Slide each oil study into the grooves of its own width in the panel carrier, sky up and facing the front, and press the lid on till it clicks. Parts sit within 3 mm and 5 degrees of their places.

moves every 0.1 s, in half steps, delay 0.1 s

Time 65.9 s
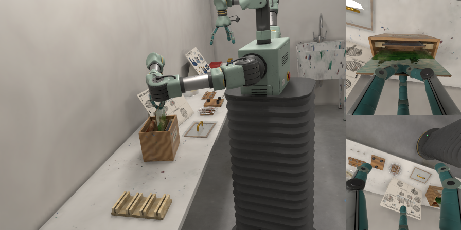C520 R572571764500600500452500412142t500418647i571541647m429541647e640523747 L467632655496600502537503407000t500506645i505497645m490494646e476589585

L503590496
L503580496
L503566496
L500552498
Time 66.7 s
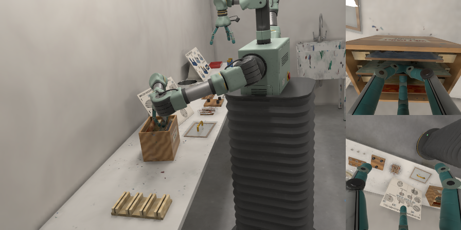C520 R572571764500600500452500412142t500418647i571541647m429541647e640523747 L467654655496600502537504407000t500506645i505497645m490494646e478603584

hold
Lt500485491i480511485m522513485
L501496496t500495497i493504496m508505496
L501494496t500501500i501500500m499500500
L501490496t500502500i502499500m498499500
L503474496t500503500i502498500m498499500
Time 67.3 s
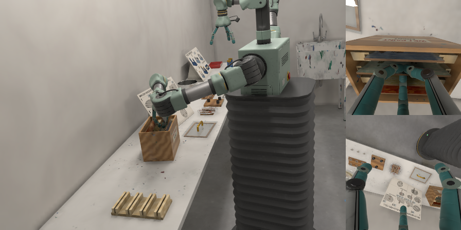C520 R572571764500600500452500412142t500418647i571541647m429541647e640523747 L467654655496600502537504407005t500508646i507497646m488492647e478602584

L502456498t500504499i503498499m497499499
L502438498498502500500t500505500i505497500m497499499
L502428498498502498500t500505500
L502430498497502495500t500504501i504497501m500501500
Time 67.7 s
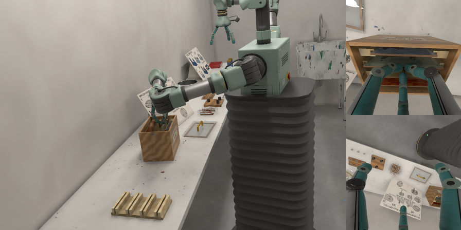C520 R572571764500600500452500412142t500418647i571541647m429541647e640523747 L467645655496600502536503407013t500513646i511494646m485491646e477596584

L502442498499502496500m501501500
L500462498
L501482496
hold
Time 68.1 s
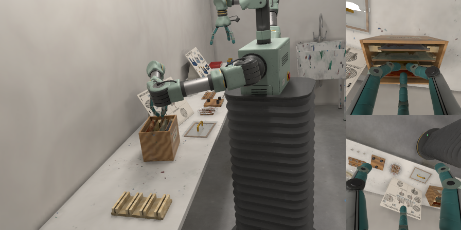C520 R572571764500600500452500412142t500418647i571541647m429541647e640523747 L467637655498600501536502407016t500515646i513492646m486492646e476591585

hold
hold
L520498517500502500500t500505500i504498500m497498500
L539498540500504500500t500513500i511493500m489494500
L567498570498508500500t500517500i515492500m486492500
